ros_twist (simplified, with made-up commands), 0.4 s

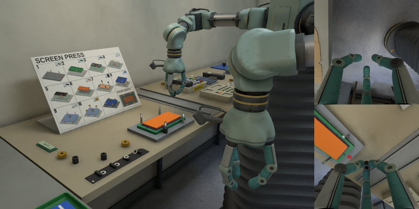R 455 -132 900, 0 0 -100, -33 -94 1, 13, tips 0 -15 146, 12 6 147, -13 8 146. L 304 506 920, -1 1 -100, 20 -98 -1, 28, tips 0 23 147, 19 -11 146, -19 -11 147. Base. Camera 430 952 1229, 8 -94 -34, -100 -9 0

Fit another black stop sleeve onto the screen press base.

right_twist: {linear: {x: 0.142, y: 0.187, z: 0.001}, angular: {x: 0.01, y: 0.00, z: 0.11}}
right_gripper: {position: 0.000}
right_thumb: {thumb_x: 0.000, thumb_y: 0.000, thumb_z: 0.000}
right_index: {index_x: 0.000, index_y: 0.000, index_z: 0.000}
right_middle: {middle_x: 0.000, middle_y: 0.000, middle_z: 0.000}
left_twist: {linear: {x: 0.000, y: 0.000, z: 0.000}, angular: {x: 0.00, y: 0.00, z: 0.00}}
left_gripper: {position: 0.029}
left_thumb: {thumb_x: 0.000, thumb_y: 0.000, thumb_z: 0.000}
left_index: {index_x: 0.000, index_y: 0.000, index_z: 0.000}
left_middle: {middle_x: 0.000, middle_y: 0.000, middle_z: 0.000}
cmd_vel: {linear: {x: 0.000, y: 0.000}, angular: {z: 0.000}}
